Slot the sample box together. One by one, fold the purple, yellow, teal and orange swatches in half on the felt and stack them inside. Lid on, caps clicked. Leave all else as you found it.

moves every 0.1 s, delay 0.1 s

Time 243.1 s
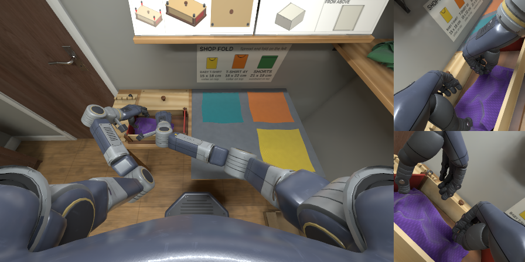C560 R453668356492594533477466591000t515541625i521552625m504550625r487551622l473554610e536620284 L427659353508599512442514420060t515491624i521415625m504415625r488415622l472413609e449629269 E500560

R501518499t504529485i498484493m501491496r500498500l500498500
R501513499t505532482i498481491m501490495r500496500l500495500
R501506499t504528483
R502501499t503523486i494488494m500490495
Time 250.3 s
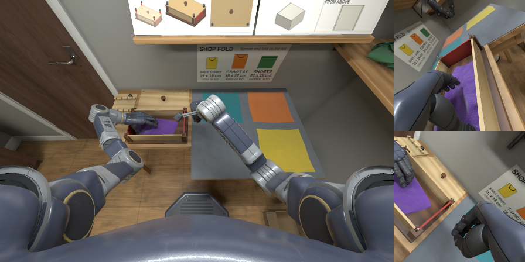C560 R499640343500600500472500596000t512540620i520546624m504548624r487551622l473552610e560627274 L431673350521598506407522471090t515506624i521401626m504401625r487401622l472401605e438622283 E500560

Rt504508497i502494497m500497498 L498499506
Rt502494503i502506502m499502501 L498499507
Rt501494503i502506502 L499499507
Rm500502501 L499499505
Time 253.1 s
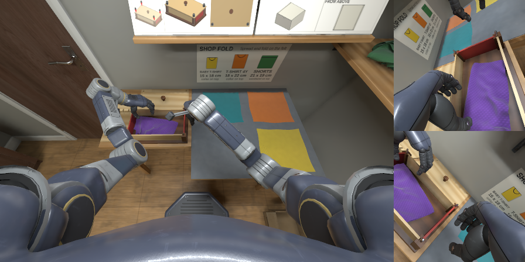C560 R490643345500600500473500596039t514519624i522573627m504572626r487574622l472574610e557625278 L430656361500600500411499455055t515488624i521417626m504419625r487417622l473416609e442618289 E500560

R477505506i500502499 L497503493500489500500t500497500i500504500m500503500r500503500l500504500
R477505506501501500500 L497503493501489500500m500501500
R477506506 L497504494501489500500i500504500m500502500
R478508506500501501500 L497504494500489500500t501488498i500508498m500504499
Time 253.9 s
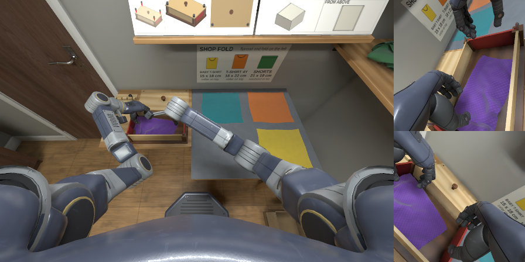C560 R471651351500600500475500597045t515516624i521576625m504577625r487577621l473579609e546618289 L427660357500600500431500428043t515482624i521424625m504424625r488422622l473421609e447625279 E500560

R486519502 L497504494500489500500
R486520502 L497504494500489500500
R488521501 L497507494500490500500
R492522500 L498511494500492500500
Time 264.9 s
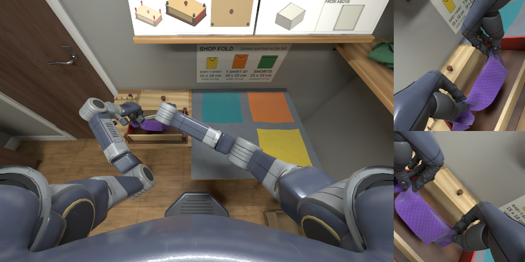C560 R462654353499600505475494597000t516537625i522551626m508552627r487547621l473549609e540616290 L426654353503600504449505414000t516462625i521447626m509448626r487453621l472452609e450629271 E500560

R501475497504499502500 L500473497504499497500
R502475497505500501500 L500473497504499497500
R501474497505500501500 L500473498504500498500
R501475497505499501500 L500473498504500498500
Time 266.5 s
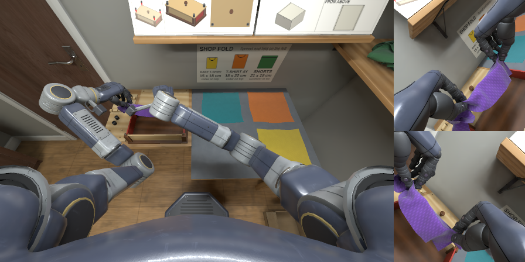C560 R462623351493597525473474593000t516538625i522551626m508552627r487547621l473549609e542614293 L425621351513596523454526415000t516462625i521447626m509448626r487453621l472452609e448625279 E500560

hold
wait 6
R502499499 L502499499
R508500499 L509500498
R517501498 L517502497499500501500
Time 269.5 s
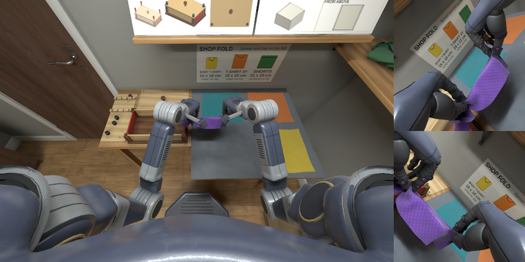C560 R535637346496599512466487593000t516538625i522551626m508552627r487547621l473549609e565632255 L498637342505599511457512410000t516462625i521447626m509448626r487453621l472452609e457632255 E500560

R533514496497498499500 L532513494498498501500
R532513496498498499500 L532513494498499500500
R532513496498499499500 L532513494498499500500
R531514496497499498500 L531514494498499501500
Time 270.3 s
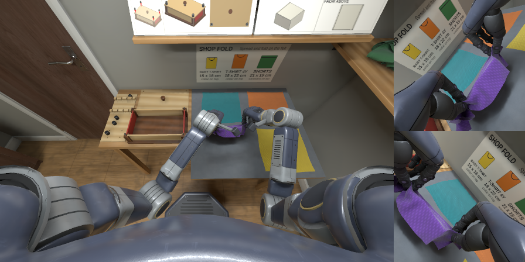C560 R560652343498600504462496593000t516538625i522551626m508552627r487547621l473549609e563633249 L523652338502600504461504408000t516462625i521447626m509448626r487453621l472452609e464631257 E500560

R500526496 L500527496497500501500
R499519496498500499500 L499519496
R500511496 L499511495
R499505494 L499506493
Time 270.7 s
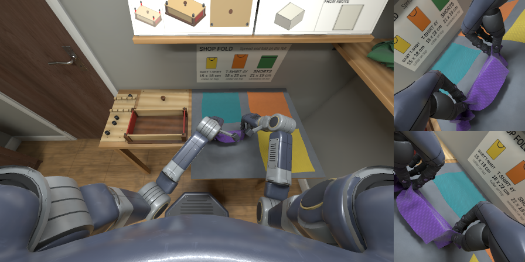C560 R560662341500600500462500593000t516538625i522551626m508552627r487547621l473549609e560633246 L524662337500600500461500408000t516462625i521447626m509448626r487453621l472452609e463631256 E500560

R499505490 L499505491500500500500
R499506488 L499506489
R499506488 L499506487
R499506488 L499506487
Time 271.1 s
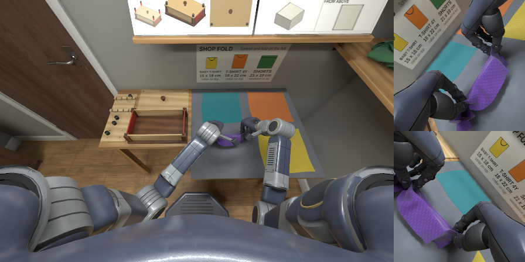C560 R560665337500600500462500593000t516538625i522551626m508552627r487547621l473549609e556634243 L524665333500600500461500408000t516462625i521447626m509448626r487453621l472452609e460632254 E500560

R500507487 L499507487
R499507487 L499507488
R499507487 L499507488
R499507488 L499507487
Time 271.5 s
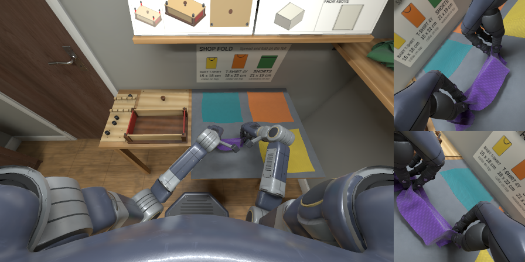C560 R560668332500600500462500593000t516538625i522551626m508552627r487547621l473549609e550634239 L524668328500600500461500408000t516462625i521447626m509448626r487453621l472452609e457633251 E500560

R500508489 L499508488
R499509491 L499509491
R499510495 L500511496
R500511499 L500512499
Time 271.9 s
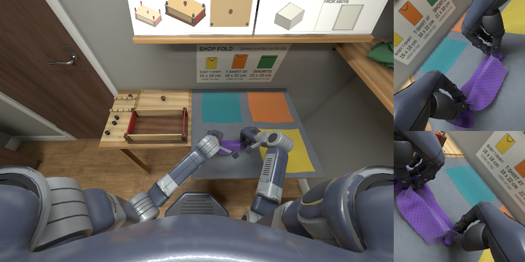C560 R560672328500600500462500593000t516538625i522551626m508552627r487547621l473549609e544633236 L524672324500600500461501408000t516462625i521447626m509448626r487453621l472452609e454633249 E500560

R500513502 L499513501
R500513502 L499513502
R499510502 L499510502
R499506501 L500506502
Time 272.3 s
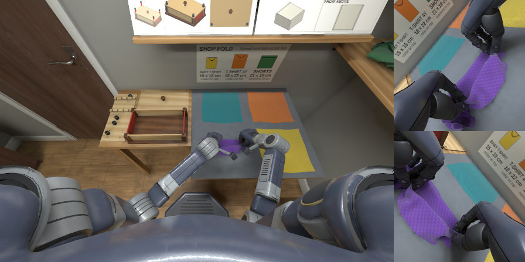C560 R560678329500600500462500593000t516538625i522551626m508552627r487547621l473549609e544633235 L524678324500600500461500408000t516462625i521447626m509448626r487453621l472452609e454633248 E500560

R499503500 L500504501
hold
L499500499
R500500500
hold
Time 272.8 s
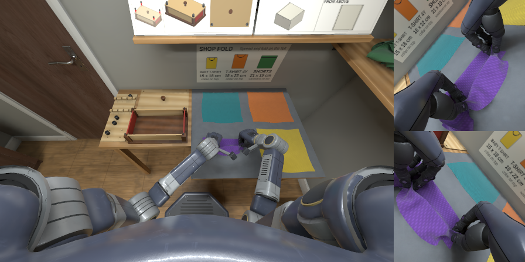C560 R560679330500600500462500593000t516538625i522551626m508552627r487547621l473549609e545633236 L524679325500600500461500408000t516462625i521447626m509448626r487453621l472452609e454633249 E500560

hold
L499500499
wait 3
Rt504538480i497477489 L499501499t504462480i498523490m496511494l500499500
R500501499t503530487i498484493m497490495r500502500l500502500 L498501499t502471487i499516493m496509495r500498501l500497500
Rt500510495i499501499m497500497r500508500l499511501 Lt500491496i500502498m497499498r500492500l499490501
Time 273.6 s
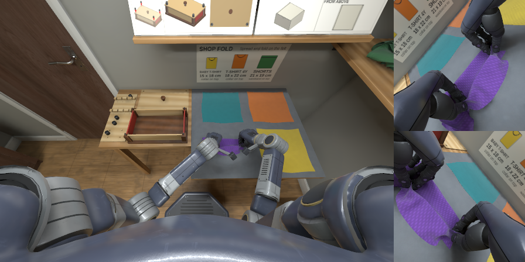C560 R560679330500600500462500593000t516538625i522551626m508552627r487547621l473549609e545633236 L524679325500600500461500408000t516462625i521447626m507448626r487453621l472451609e454633249 E500560

R500500498t500498499i501510501m497507499r500512500l499513501 Lt499503499i499492500m500492500r500491500l500486501
Rt501496499i503511501m498508499l500509500 Lt498505499i497490500m500491500l500490500
Rt501494500i502508499m498507500r500507500l501505499 L499500499t498507500i497493499m500492500r500493500
Rt500496500m499503500 Lt498506500i499497499m500497500l501499499
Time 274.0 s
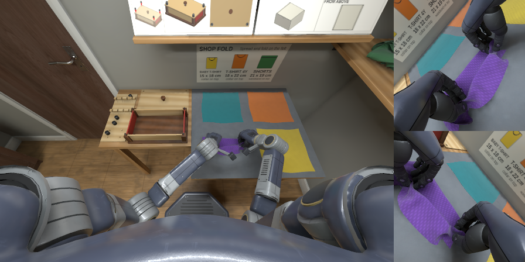C560 R560679329500600500462500593006t515537624i521559626m505557625r487557621l472560610e544633236 L523680325500600500461500408005t516462624i522442626m504443625r487445621l472439610e454633248 E500560

Rt500497500i501503498m500503500r500504500l500504500 Lt499505500i499496499m500497500r500494500l501497500
Ri500501500l500503500 Lt500502500i500498500
R500499499t500496500i499502500m500504500r500505500l500505500 Lt500503500i500497500m500496500r500495500l500495500
Rm500503500 L499499498
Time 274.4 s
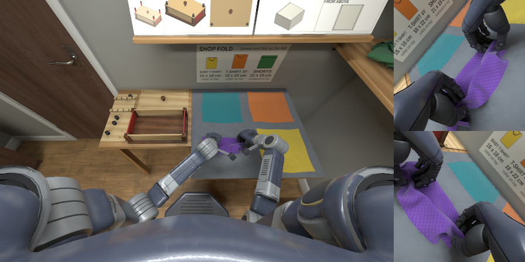C560 R560679329500600500462500593015t515533624i522563625m504562625r487562621l472564609e544633235 L523680325500600500461500408016t515469624i520437625m504439625r487438621l473436610e454633248 E500560

R501500499t500495500i500504500m500504500r500505500l500505500 Lt500505500i501496500m500495500r500495500l500495500
Rm500503500
R500499498 L499500499l500498500
hold
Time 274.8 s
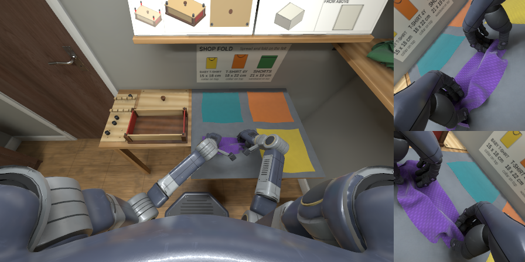C560 R561680329500600500462500593023t515528624i521566625m504566625r487567621l472569609e544633236 L523680324500600500461500408024t514473624i521434625m504434625r487433621l473431610e453633248 E500560

Rt500497500i500503500m500503500r500503500l500503500 Lt501503500i500497500m500497500r500497500l500497500
R500500499
Rt500495500i500504500m500505500r500504500l500504500 L499500499t500505500i500495500m500495500r500495500l500495500
Rr500503500l500503500 L498500498
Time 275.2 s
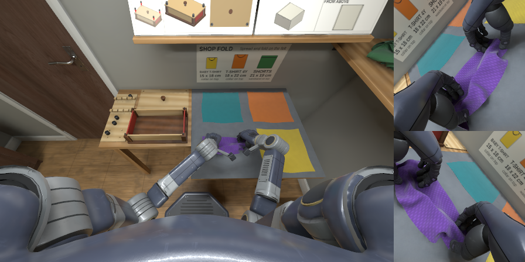C560 R561679329500600500462500593029t515525624i521569625m504569625r487570621l472572609e544633235 L523680324500600500461500408029t515475624i521431625m504431625r487430621l473428610e453634248 E500560

R500499498
hold
Rt500497500i500503500m500503500r500503500l500503500 Lt500503500i500498500m500497500r500498500l500497500
L499499499
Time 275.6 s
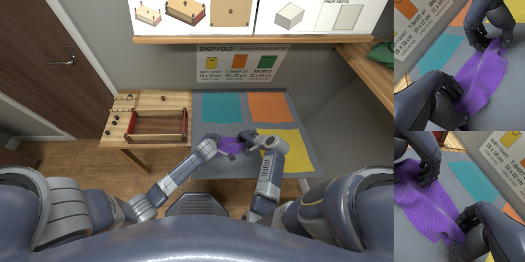C560 R561679329500600500462500593035t515522624i521572625m504572625r487572621l472574609e544633235 L522680324500600500461500408035t515478624i521428625m504428625r487427621l473425609e453634248 E500560

R500500499 Lr500498500
hold
Rt500497500i500503500m500502500r500503500l500503500 Lt500503500i500497500m500497500r500497500l500497500
R500499499
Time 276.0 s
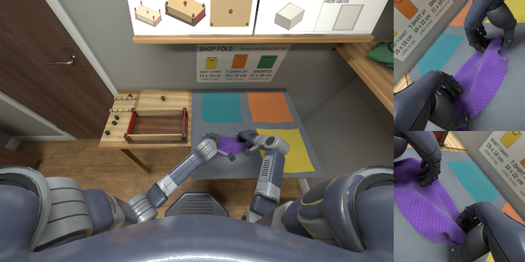C560 R561680329500600500462500593040t515520624i521574625m504575625r487575621l472577609e544633235 L522680324500600500461500408040t515481624i521426625m504425625r487425621l473423609e453634248 E500560

L499500499
R500499499
hold
L499499499
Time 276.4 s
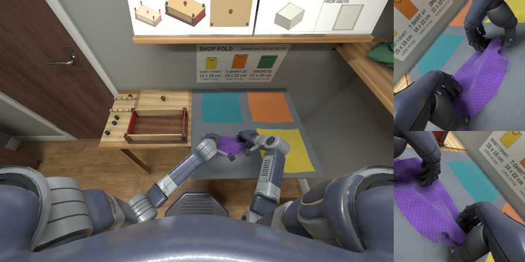C560 R561679329500600500462500593045t515517624i521577625m504577625r487578621l472580609e544633235 L522680324500600500461500408045t515483624i522423625m504423625r487423621l473420609e453634248 E500560

R500499499
R500496499 L499496499
R499491499 L500491499
R498486501 L501486501
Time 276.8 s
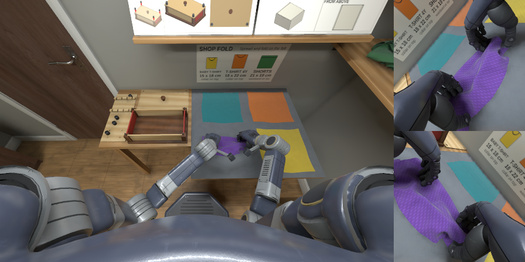C560 R561679328500600500462500593045t515517624i521577625m504577625r487578621l472580609e544633235 L522679324500600500461500408045t515483624i522423625m504423625r487422621l473420609e452634247 E500560

R498482503 L502483503
R497480505 L502479505
R496478507 L502478506
R496480507 L502480507
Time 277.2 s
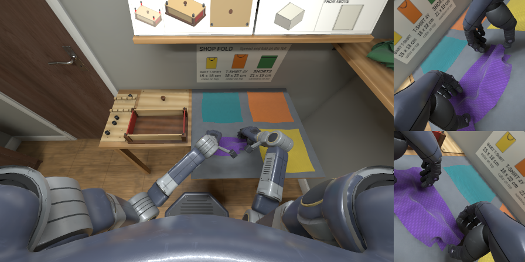C560 R561672330500600500462500593045t515517624i521577625m504577625r487578621l472580609e546633237 L523672325500600500461500408045t515483624i521423625m504423625r487422621l473420609e454633249 E500560

R497483505 L502483506e512498504
R498490503 L501490503
hold
L499499499
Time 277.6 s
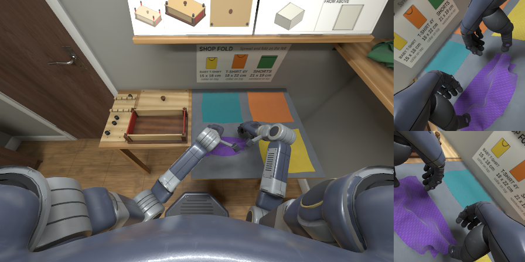C560 R560665333500600500462500593045t515517624i521577625m504577625r487578621l472580609e550634239 L524665328500600500461500408045t515483624i521423625m504423625r487422621l473420609e458633250 E500560

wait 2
R500499499
R500500500t500505500i500492500m500495500r500492500l500492500 L499500501t500495500i500508500m500508500r500508500l500507500
R500502501500501500500i500490500r500490500l500490500 L497502504500499500500i500510500m500510500r500510500l500511500
R499504503500503500500i500494500m500495500r500495500 L494503507i500504500m500506500r500505500
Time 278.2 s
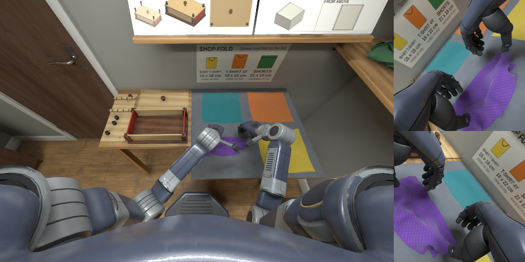C560 R560665333500600500462500593043t515518624i521576625m504576625r487576621l472578609e550634239 L524665328500600500461500408043t515483624i521424625m504424625r487424621l473421610e458633251 E500560

R499506505501504500500t500504500i500496500m500495500r500496500 L492505510500498500500t500497500i499504500m500504500r500504500l500504500
R499507506501503500500m500495500 L492506512500497500500t500497500l500501500
R499508506500503500500t500503500 L492506513500497500500i500503500
R500507506500504500500t500503500 L492506513500498500500t500497500
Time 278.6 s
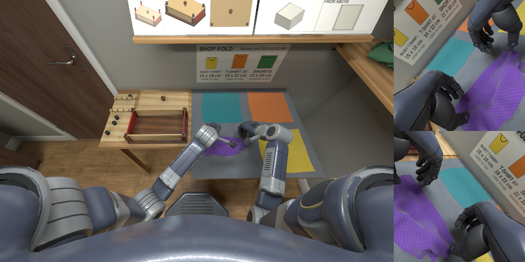C560 R560668335500600500467500594030t515523624i521568625m504569625r487569621l472570609e551634239 L521668333500600500464500407031t515477624i521432625m504432625r487432621l473430610e459632252 E500560

R500508506500504500500i499499500 L491506513500498500500t500497500
R499508505501503500500t501512498i499493499m500496499 L491506512500497500500t501493499i500504499m500502500
R499509503t500502500i500499500m500499500 L492507511500497500500t500498500i499500500m500501500
R499509502500501500500t501511498i500495499m500497499 L494509509t501494499i500503500m500502500
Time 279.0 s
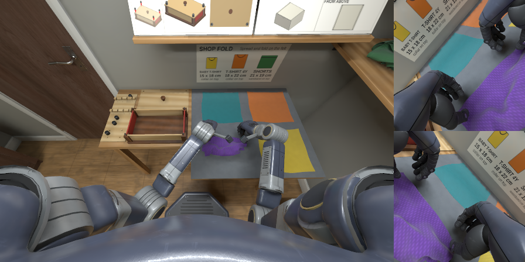C560 R560672338500600500472500596024t515527624i521566625m504567625r487568621l472570609e552634240 L517670338500600499468499405025t515474624i521434625m504433625r487432621l472430610e460632253 E500560

R500510502t500495501i500504500m500502500 L497512506501499500500t501485496i500507498m500504499
R499509501i500503500 L498512503t500502501i500499500m500499500
R499506500i500504501m500502501 L499510502
R499503499 L499506501m500497501
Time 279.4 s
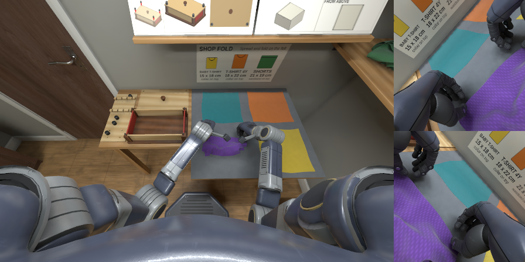C560 R560676339500600500472500596021t515530624i521565625m504566625r487568621l472570609e552634240 L516675342500600500469500405011t516463622i521439624m504436624r487432621l472430610e461632254 E500560

hold
L499500499
hold
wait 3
R498500500
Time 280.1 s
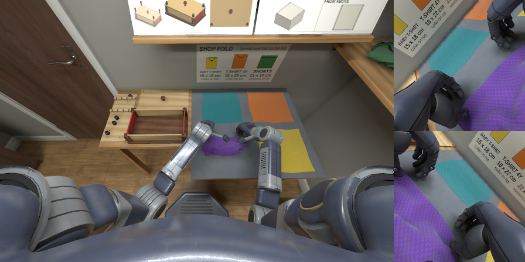C560 R560677339500600500472500596025t515527624i521567625m504567626r487568621l472570609e552634240 L516677342500600500470500405025t515473624i521434625m504433625r487432621l472430610e461632254 E500560

hold
hold
hold
R500500499 L500501499
R500502499 L500502498
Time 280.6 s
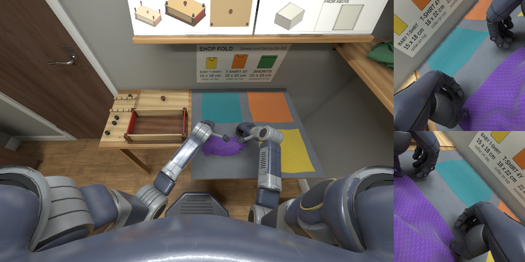C560 R559677339500600500472500596025t515527624i521567625m504567626r487568621l472570609e552634240 L516677342500600500470500405025t515473624i521434625m504433625r487432621l472430610e461632254 E500560

R500504499 L500504498
R500505499 L499505498
R499505500 L499505498
R499504500 L500503498
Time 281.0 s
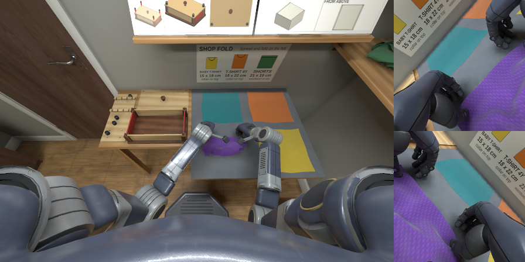C560 R560679339500600500472500596025t515527624i521567625m504567626r487568621l472570609e552634240 L516679342500600500470500405025t515473624i521434625m504433625r487432621l472430610e460632254 E500560

L500501499
hold
hold
Rt500504500i500496500m500495500r500496500l500495500 Lt500495500i500502500m500504500r500504500l500504500
Rt500505500i500495500m500494500 Lt500494500i500503501m500505500l500505500
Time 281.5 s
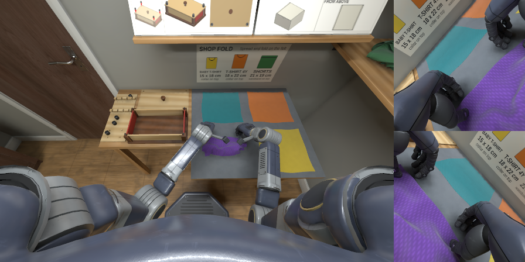C560 R559680340500600500472500596025t515526624i521567625m504567626r487568621l472570609e552634240 L516680342500600500469500405025t515473624i521434625m504433625r487433621l472430610e460632254 E500560

Ri500495500m500494500r500495500l500494500 Lm500505500r500505500l500506500
Rt500505500i500495500m500494500r500495500l500494500 Lt500494500i500504500m500505500r500505500l500506500
Rt500505500i500495500m500494500r500495500l500494500 Lt500495500i500506500m500505500r500505500l500506500
Rt500505500i500495500m500494500r500495500l501494500 Lt500495500i500506500m500505500r500505500l500506500
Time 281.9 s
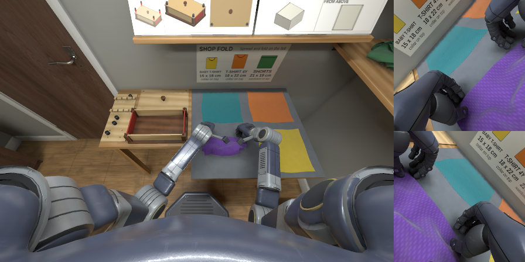C560 R560680340500600500472500596016t515529625i521561626m504559626r487561621l472562610e552634241 L516680342500600500470500405014t515468625i521438626m504439625r487439621l472438610e460632255 E500560

Rt500507500i500494500m500494500r500495500l501494500 Lt500494500i500506500m500505500r500505500l500506500
Rt500508500i500494500m500494500r500495500l500494500 Lt500493500i500507500m500505500r500505500l500506500
Rt500503499i500494499m500494499r500495500l500494500 Lt500493500i500507500m500505500r500505500l500506500
Ri500494499m500494499r500495500l500494500 Lt501491499i500507499m500506500r500505500l500506500
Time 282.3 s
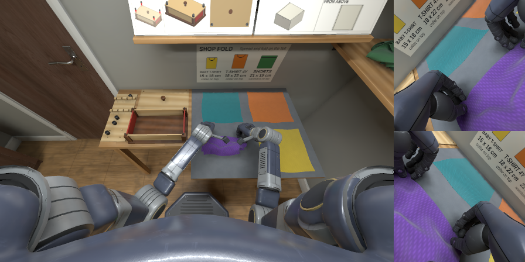C560 R560680340500600500472500596006t515532626i521554626m504552626r487555622l472555610e552634241 L516680342500600500470500405003t514463626i521445626m504446626r487445622l472445610e461632255 E500560

Ri500495499r500495500l500495500 Lt501491499i500507498m500506500r500505500l500505499
Rr500495500 L499501499m500506499r500505500
Rt500504499i500499500r500495500 Lt502484494i499508497m500505497r500505500
Rt501518495i499495497m501497498 Lt503470487i498516493m501510495
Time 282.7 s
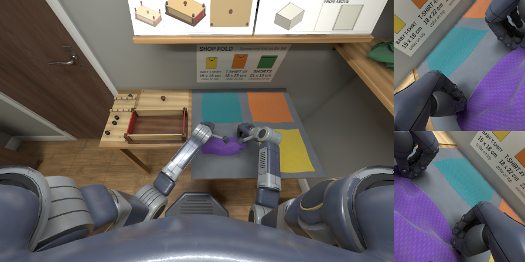C560 R559680340500600500472500596002t515531625i521549625m504547625r487549622l472549610e552634241 L516680342500600500470500405000t515459626i521451625m504449627r487451622l472451609e460632254 E500560

Rt503530488i499488494m501494496 Lt505459479i497522489m501512493
Rt505535483i498483491m501491495
Ri498484492
Rt504526486 Lt507468482
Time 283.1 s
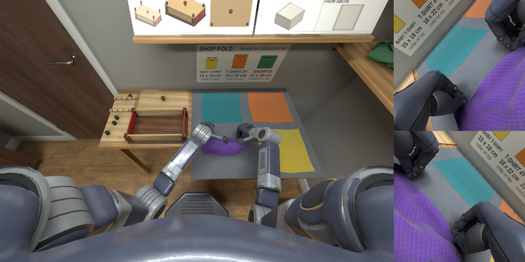C560 R559680340500600500472500596000t515544621i523548625m505545624r487547622l472549610e552634240 L516680342500600500470500405000t513450623i522452625m502453625r487453622l472451609e460632254 E500560

Lt507468482m503510495
Rt504526486i497481491m499491495
hold
hold
hold
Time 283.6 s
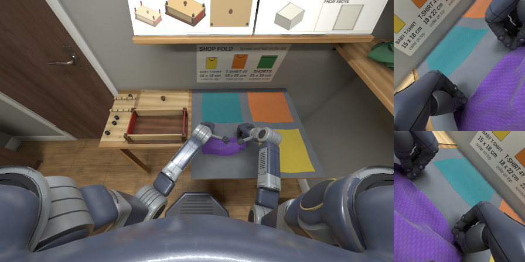C560 R559680340500600500472500596000t515545621i522549625m505545624r487547622l472549610e552634240 L516680342500600500470500405000t513449623i522452625m502453625r487453622l472451609e460632254 E500560

R500499499t505526486
R500497499 L500497499
R500493499 L500494498
R500490498i497481491 L500490497
R499488498 L499488497
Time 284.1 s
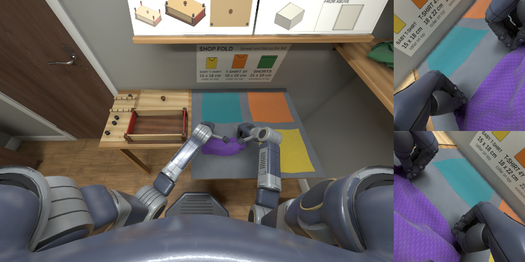C560 R560679339500600500472500596000t515545621i522549625m504545624r487547622l472549610e552634240 L516679341500600500470500405000t513449623i522452625m502453625r487453622l472451609e460632254 E500560

R499487498i497480490 L499487497
R499486498t505527485 L499487497
R499486498 L500486497
R500487498t505523488i499484492m500497497r500504500l501504500 L500487497
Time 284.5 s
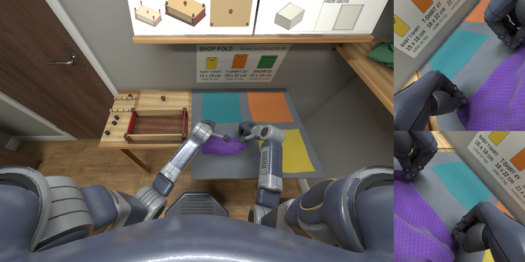C560 R559674339500600500472500596000t514545621i521549625m504545624r487547622l472549610e552634240 L516674340500600500469500405000t513449623i522452625m502453625r487453622l472451609e460632254 E500560

R500490498t503516492i499489495m500499498 L500490497t502508501i499498500m502497500r500496500l500496500
R500492499t502507496i500494497m499501499 L499492498t501508501i500498501
Rt501498500i502498499m500503501 Lm501497501
R499498499t500494501i501500500m499504501 Lt500502499i500502499m500498500
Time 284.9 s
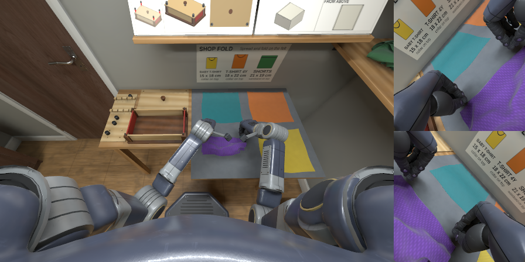C560 R560669339500600500472500596000t514545621i522550625m504547624r487550622l473552610e553634241 L516669340500600500469500405000t514452623i522448626m504452625r487451622l472448609e460632254 E500560

Rt500494501 Lt500503500m499498501
Rm500502501 L500499499i500502500
Rt501503499i499497499m500499500 Lt500502500
Rt503518493i498490496m501494498
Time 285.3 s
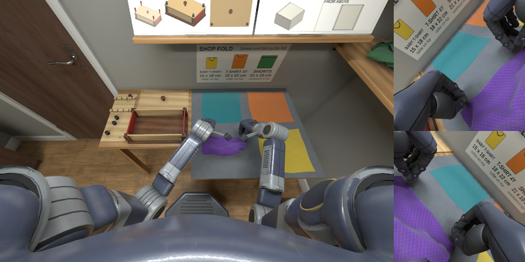C560 R559669338500600500472500596000t514539622i523550626m503551625r487551622l473553610e553634241 L516669340500600500470500405000t514453622i523449626m503452625r487450622l472447609e460632254 E500560

Rt505530485i497483492m501491495 Li500501500
Rt504525488i498485493m501493496 Lt499502500m499497501
Rt503514493i499490495m501496497
Rt503504497i502494497m502498499
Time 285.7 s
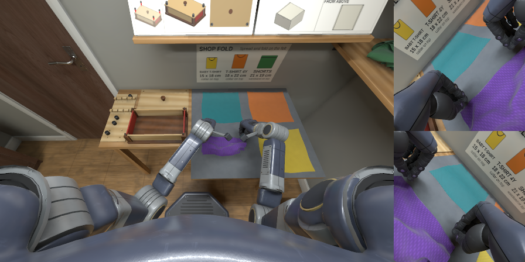C560 R559669338500600500472500596000t512547620i519550625m502548624r487551622l473553610e553634241 L516669340500600500469500405000t514453621i524449626m503452625r487450622l472447609e460632254 E500560

Rt502496501i504498500m501500501
Rt500491502i500502501m501501501
R500500499t499491502i500503501m500503501r500502500l499502500 Lt499505501i501497501m499495502r500497500l500498501
R500501498t500487502i501508502m499509501r500508501l500505500 L499500498t499516502i502487503m499486503r500491500l498490502
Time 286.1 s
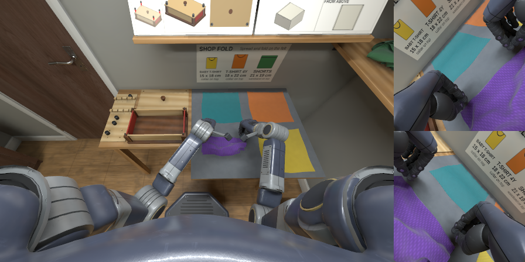C560 R559669338500600500472500596000t514543620i523551626m503549625r487551622l473553610e553634241 L516669340500600500470500405000t513454621i523449626m503450625r487450622l472447609e460632254 E500560

R499502496t500484502i501518502m500517501r500514501l498514500 L499502496t499527502i501478503m498476503r500481501l499479501
R499503495t500486502i501516501m500513500r500516500l500515500 L499503495t500527501i499476500m500475501r500479500l501478500
R499504495500499499500t500491501i500514499m501511499 L499504495t501518500m501484499r501486500
R499504495t501497501i499507499l501506499 L499504495i498492497m502494498r500490499l502492499
